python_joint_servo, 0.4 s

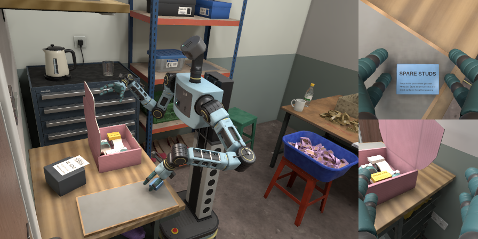R joints 4 17 37 125 -90 86 -140, 455 -277 213, 66 74 -15, 75 -64 16, 112, tips 19 -66 131, 19 66 131, -19 66 131, -19 -66 131. L joints -22 60 26 120 -94 80 -131, 406 339 38, 28 -42 -86, -83 -56 0, 74, tips 18 45 132, 19 -45 131, -19 -45 131, -19 45 131. Torso joints 713. Base. Camera 768 1182 823, -43 -78 -45, -90 43 9
right.servo_j([0.067, 0.296, 0.644, 2.186, -1.575, 1.502, -2.451])
right.gripper.move(0.112)
right.move_thumb(0.019, -0.066, 0.131)
right.move_index(0.019, 0.066, 0.131)
right.move_middle(-0.019, 0.066, 0.131)
right.move_ring(-0.019, -0.066, 0.131)
left.servo_j([-0.388, 1.050, 0.450, 2.087, -1.639, 1.402, -2.288])
left.gripper.move(0.074)
left.move_thumb(0.018, 0.045, 0.132)
left.move_index(0.019, -0.045, 0.131)
left.move_middle(-0.019, -0.045, 0.131)
left.move_ring(-0.019, 0.045, 0.131)
torso.move(0.713)
base.move(0.000, 0.000, 0.000)

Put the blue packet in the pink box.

left.gripper.move(0.040)
left.move_thumb(0.018, 0.025, 0.132)
left.move_index(0.019, -0.025, 0.131)
left.move_middle(-0.019, -0.027, 0.132)
left.move_ring(-0.019, 0.026, 0.131)
